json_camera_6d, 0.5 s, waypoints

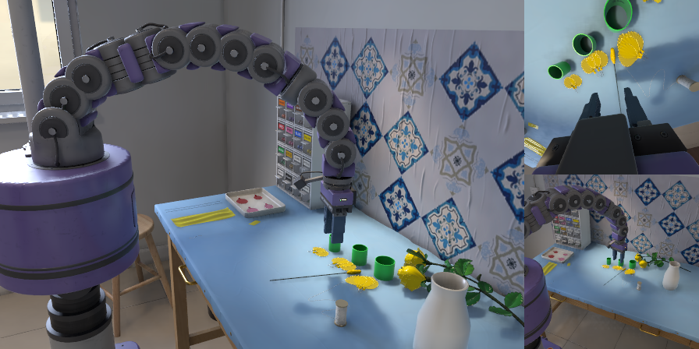R 175 144 1101, -1 95 32, 18 32 -93, 45. Base. Camera 601, 0 -95 -32
{"arm": {"position": [0.175, 0.144, 1.101], "rotation": [0.984, -0.045, 0.172, 0.177, 0.317, -0.932], "gripper": 0.045}, "base": [0.000, 0.000, 0.000]}

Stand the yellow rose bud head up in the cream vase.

{"arm": {"position": [0.191, 0.208, 1.107], "rotation": [0.988, -0.051, 0.143, 0.152, 0.312, -0.938], "gripper": 0.045}, "base": [0.000, 0.000, 0.000]}
